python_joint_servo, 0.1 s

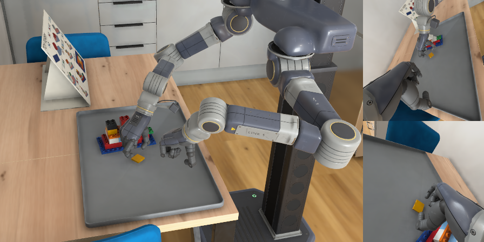R joints 12 56 -78 84 37 -64 30, 506 80 27, 0 0 -100, 78 63 0, 26, tips 16 18 107, 16 75 107, 6 43 74, -10 40 66, -22 39 60. L joints 85 80 -84 105 104 -68 -39, 418 291 141, 0 0 -100, -58 82 0, 26, tips 16 -19 106, 16 -75 107, 7 -43 74, -10 -40 66, -21 -40 59. Torso joints 499. Base. Camera 664 1242 907, -21 -81 -54, -97 24 2
right.servo_j([0.210, 0.985, -1.359, 1.459, 0.649, -1.115, 0.529])
right.gripper.move(0.026)
right.move_thumb(0.016, 0.018, 0.107)
right.move_index(0.016, 0.075, 0.107)
right.move_middle(0.006, 0.043, 0.074)
right.move_ring(-0.010, 0.040, 0.066)
right.move_little(-0.022, 0.039, 0.060)
left.servo_j([1.478, 1.390, -1.469, 1.828, 1.808, -1.189, -0.677])
left.gripper.move(0.026)
left.move_thumb(0.016, -0.019, 0.106)
left.move_index(0.016, -0.075, 0.107)
left.move_middle(0.007, -0.043, 0.074)
left.move_ring(-0.010, -0.040, 0.066)
left.move_little(-0.021, -0.040, 0.059)
torso.move(0.499)
base.move(0.000, 0.000, 0.000)

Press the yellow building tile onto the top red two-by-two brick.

right.servo_j([0.211, 0.984, -1.359, 1.459, 0.646, -1.114, 0.532])
right.move_index(0.016, 0.076, 0.107)
right.move_middle(0.006, 0.044, 0.074)
right.move_little(-0.021, 0.039, 0.060)
left.gripper.move(0.025)
left.move_thumb(0.016, -0.019, 0.107)
left.move_middle(0.007, -0.044, 0.073)
left.move_ring(-0.010, -0.041, 0.066)
left.move_little(-0.022, -0.040, 0.060)
